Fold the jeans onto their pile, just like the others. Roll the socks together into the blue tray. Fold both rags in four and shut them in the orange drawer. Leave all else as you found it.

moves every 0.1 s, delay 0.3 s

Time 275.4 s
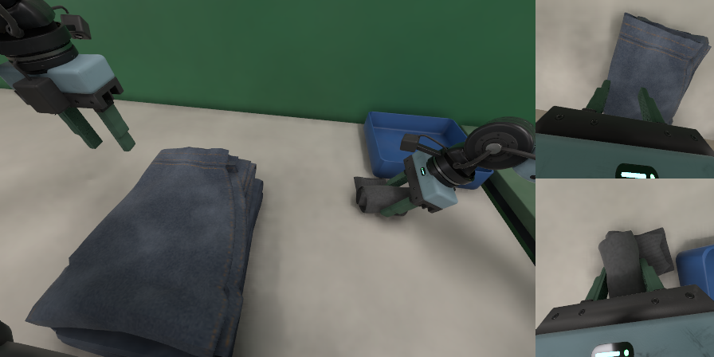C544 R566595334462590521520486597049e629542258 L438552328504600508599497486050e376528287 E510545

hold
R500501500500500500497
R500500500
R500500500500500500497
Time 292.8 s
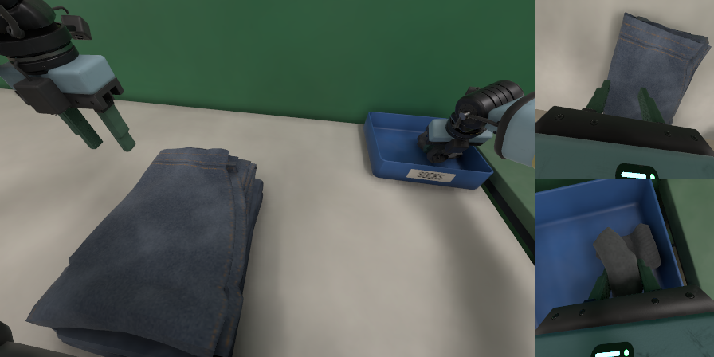C544 R619592380527584547595484474040e608537278 L438552328504600508599497486050e376528287 E510545

R500500500500500500497
hold
R500501500500500500497
hold
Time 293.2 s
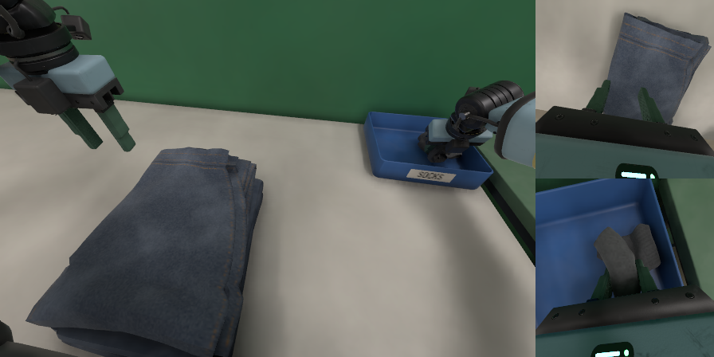C544 R619592380527584547595484474034e608537278 L438552328504600508599497486050e376528287 E510545

R500501500499500500497
hold
R500500500500500500497
hold
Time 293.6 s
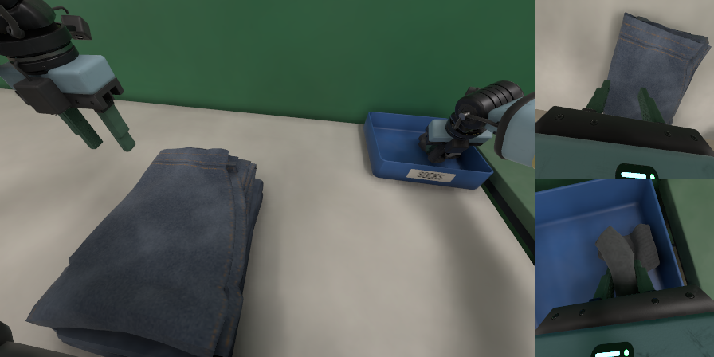C544 R619592380527584547595484474029e608537278 L438552328504600508599497486050e376528287 E510545

R501500500500500500497
hold
R500501500500500500497
hold
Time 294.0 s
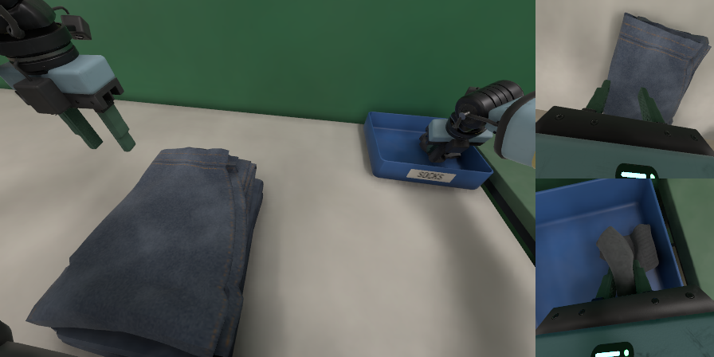C544 R620592380528584547595484474025e608537278 L438552328504600508599497486050e376528287 E510545

R500500500500500500497
hold
hold
hold
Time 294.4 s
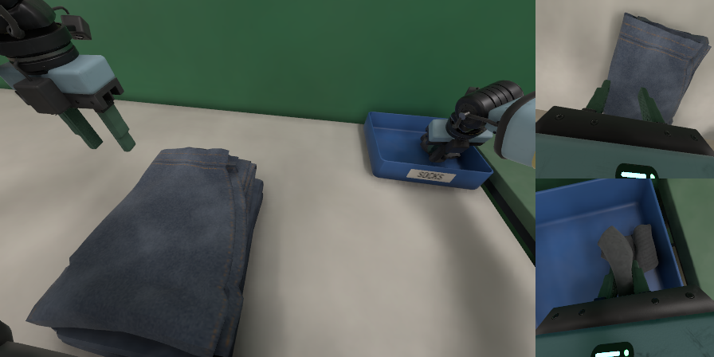C544 R620592380528584547595484474021e608537278 L438552328504600508599497486050e376528287 E510545

R496497501501498504500
R492493501502496507500
R490492501503495508500
R487493502503494509497
R484496503503495509496
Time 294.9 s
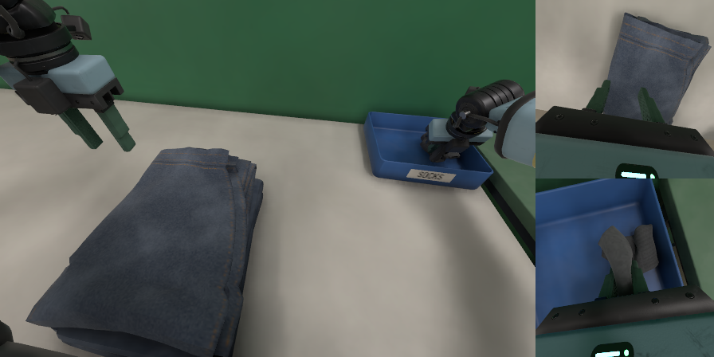C544 R618591380523585548596487475021e610537277 L438552328504600508599497486050e376528287 E510545

R480498504502495508500
R477499504502495508500
R475499505502495508500
R479499504503495508500
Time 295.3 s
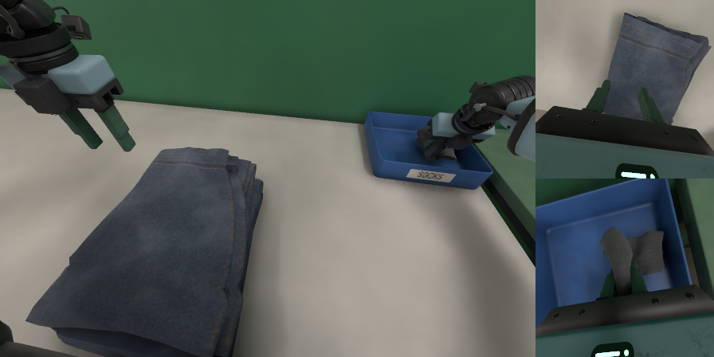C544 R612589381509585553598500483018e612537275 L438552328504600508599497486050e376528287 E510545

R484500503503494508500
R491500501503494509500
R497499501503493510500
R501500500503493511500
